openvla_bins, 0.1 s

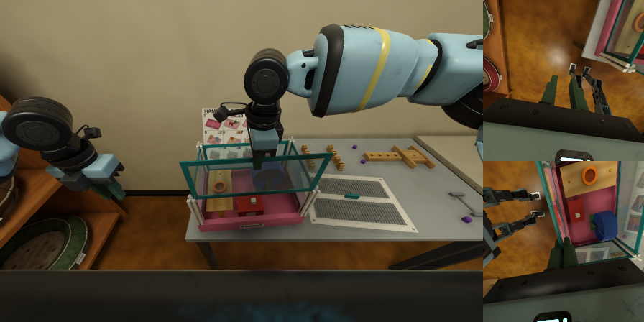R 40 7 416, -1 71 71, -9 -71 70, 4. L -328 85 413, 0 71 71, 100 0 0, 24. Base. Head 0 45. Camera 1436, 0 -71 -71

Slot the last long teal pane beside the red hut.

128 130 130 128 128 128 0 128 128 128 128 128 128 55 128 128 128 128 128
